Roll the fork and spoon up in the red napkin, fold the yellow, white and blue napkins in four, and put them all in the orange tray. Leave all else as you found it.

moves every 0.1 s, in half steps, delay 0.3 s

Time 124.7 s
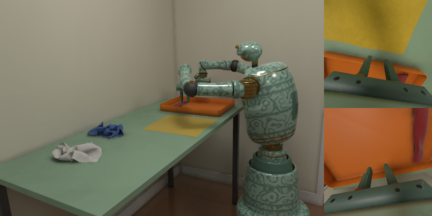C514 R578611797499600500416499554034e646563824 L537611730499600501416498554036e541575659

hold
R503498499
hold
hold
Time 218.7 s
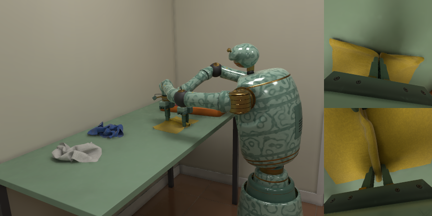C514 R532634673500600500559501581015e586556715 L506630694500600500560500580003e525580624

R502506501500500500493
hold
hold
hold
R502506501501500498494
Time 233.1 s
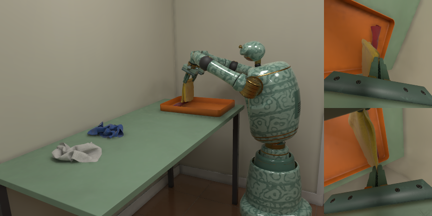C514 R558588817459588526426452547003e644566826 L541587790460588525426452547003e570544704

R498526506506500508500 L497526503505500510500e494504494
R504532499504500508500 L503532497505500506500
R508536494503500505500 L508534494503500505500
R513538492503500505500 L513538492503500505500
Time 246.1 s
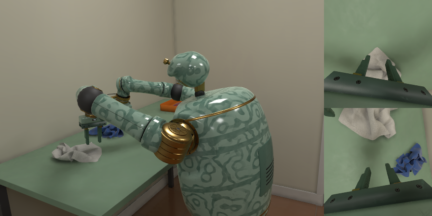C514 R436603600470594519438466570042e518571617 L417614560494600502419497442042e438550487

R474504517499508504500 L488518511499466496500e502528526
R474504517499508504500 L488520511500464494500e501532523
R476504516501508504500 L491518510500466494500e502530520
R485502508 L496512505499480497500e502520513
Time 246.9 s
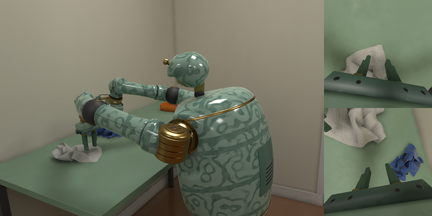C514 R428605606468593520445465575042e513573613 L413620563500600500446500416042e438560495

L501520504500514500500
L504538508500530500500
L504546508500538500500
L503544505500536500500
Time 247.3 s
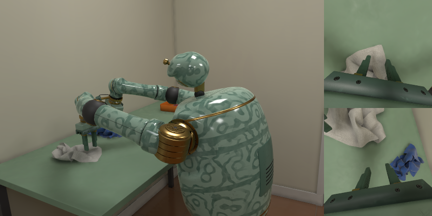C514 R428605606468593520445465576042e513573613 L413622563500600500443500418042e438562495

L502538501502522501500
L502532501
L501522498
L500512500500500500500
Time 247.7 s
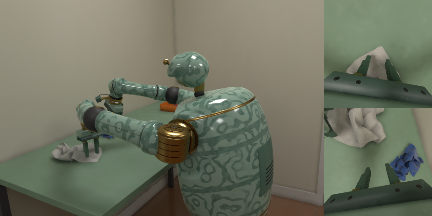C514 R428605606468593520445465576042e513573613 L414632565500600500425500433042e438568496

L503506499
L503502499
hold
hold
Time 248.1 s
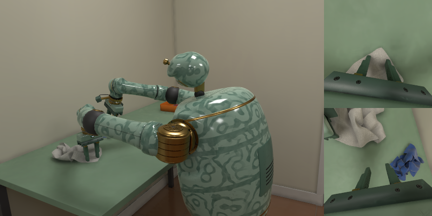C514 R428605606468593520445465576042e513573613 L413635565500600500425500434042e437570496

hold
hold
L500502500500500500494
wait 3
L503502499500500500494
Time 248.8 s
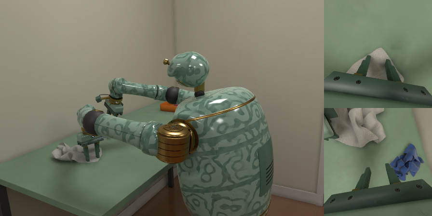C514 R428605606468593520445465576042e513573613 L413635565500600500425500433036e438570497

hold
hold
hold
L500502500500500500495
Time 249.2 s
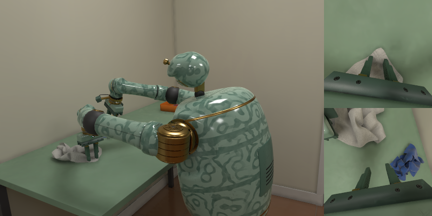C514 R428605606468593520445465576042e513573613 L413635565500600500425500433030e437570496

hold
hold
hold
L503502499500500500495
hold
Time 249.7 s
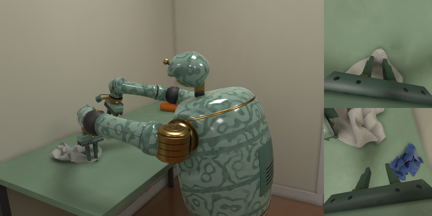C514 R428605606468593520445465576042e513573613 L413635565500600500425500433025e438570497

hold
L500502500
L500502500500500500495
hold
hold
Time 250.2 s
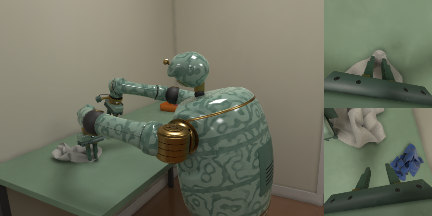C514 R428605606468593520445465576042e513573613 L414635565500600500425500433020e438570497

hold
L501504498500500500495
hold
hold
hold
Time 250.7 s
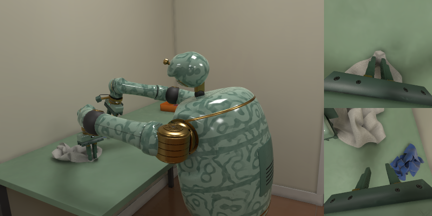C514 R428605606468593520445465576042e513573613 L413635565500600500425500433011e438570497

L503504499500500500497
L503504499500500500497
L500504500
hold
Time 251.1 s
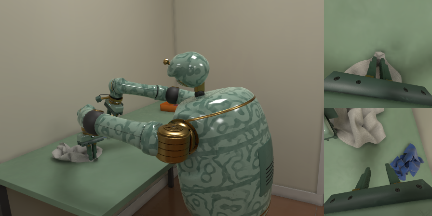C514 R428605606468593520445465576042e513573613 L414635565500600500425500433005e437570496

L501504498500500500495
hold
hold
hold
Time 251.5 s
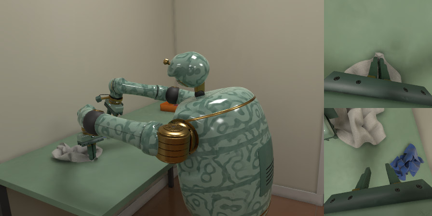C514 R428605606468593520445465576042e513573613 L414635565500600500425500433002e437570496

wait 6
R515498500499498497500 L504490495
R527496500497494495500 L505476491
R535494501498494493500 L509466486
R534494498498494493500 L512468481
R532496498498494493500 L515476471499504497500
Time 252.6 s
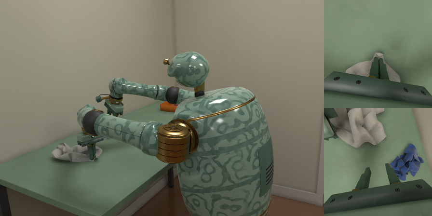C514 R430605606469593519443466575042e515573615 L414634564500600500425500433002e437569495

R532498498498492493500 L518480464499508497500
R532498499498492493500 L523482453500512500500
R530498497498494493500 L528482444500512500500e482470438
R530498497499494491500 L531484434499512497500e484470430
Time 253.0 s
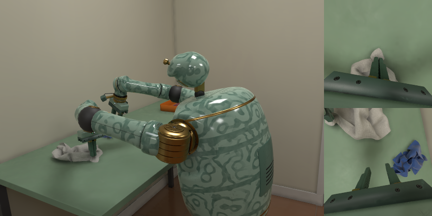C514 R436604606473595517438470573042e519572618 L416628559500600500424500435002e434564488

R528498496499494491500 L533486429499512497500
R526500498498494493500 L536488425498510499500
R526498496498494493500 L536490425498510499500
R525498493498494493500 L535492429498512499500
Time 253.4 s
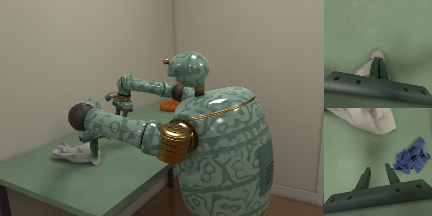C514 R443604605477596514433474570042e522571620 L422625547500600501419500442002e430558473

R523498495498494493500 L532496432499512497500
R521500494498494493500 L528498438499510497500
R521500494497496495500 L526500443498506499500
R521500494497496495500 L525500447500506500500
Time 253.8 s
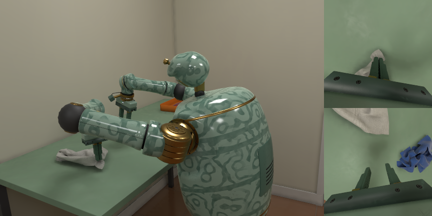C514 R448604604481597512429478567042e524570622 L429623532499600500414500449002e429556458

R521500494497496495500 L527500448500506500500
R519500493497496495500 L525500447498506499500
R519500493497496495500 L524500449498506499500
R518500495497496495500 L524500451501506498500
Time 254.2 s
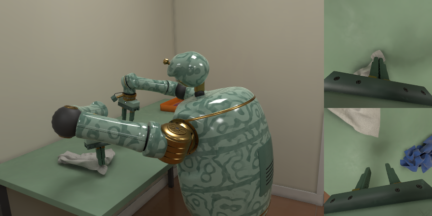C514 R453604603485598509426483565042e526569623 L435623519500600501411500454002e429556447

R518502495497496495500 L524500451500506500500
R517502493497496495500 L523502453498506499500
R515502492497496495500 L523502455498506499500
R514502494497496495500 L523504455500506500500
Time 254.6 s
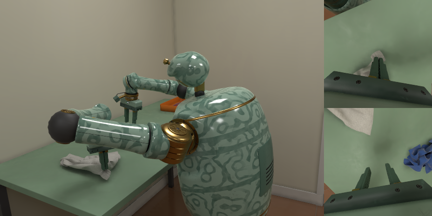C514 R456605602488599507423486563042e528569624 L440623508500600501410500457002e431557437

R513502493497496495500 L520504456500504500500
L513502473
R503500497499500497500 L505500491498502499500
hold
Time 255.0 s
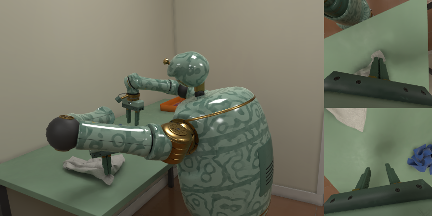C514 R459605601491599505421490561042e529568625 L443624500499600501408500461002e433558427

hold
hold
hold
hold
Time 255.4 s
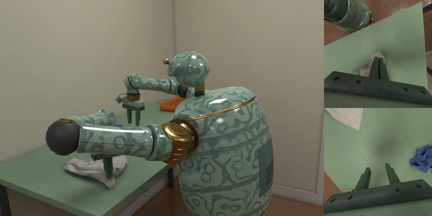C514 R459605600493600504421491561042e529568625 L444624498500600500408500461002e433559427

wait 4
R492502472499496497500
R482506444497494497500
R475510431497492495500
R478514436497492495500
R481514441497490495500e459512470
